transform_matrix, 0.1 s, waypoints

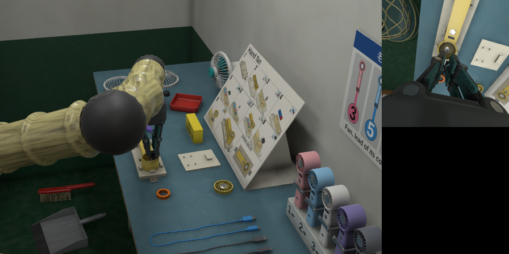R 586 -293 98, -1 -1 -100, 92 -39 0, 11. Base. Camera -120 -1375 929, 53 68 -51, 79 -61 2
matrix: 0.389 0.921 -0.005 0.586 0.921 -0.389 -0.007 -0.293 -0.008 -0.002 -1.000 0.098; gripper: 0.011
base: 0.000 0.000 0.000

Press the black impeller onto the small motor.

matrix: 0.377 0.926 0.001 0.598 0.926 -0.377 0.008 -0.262 0.008 -0.002 -1.000 0.082; gripper: 0.000
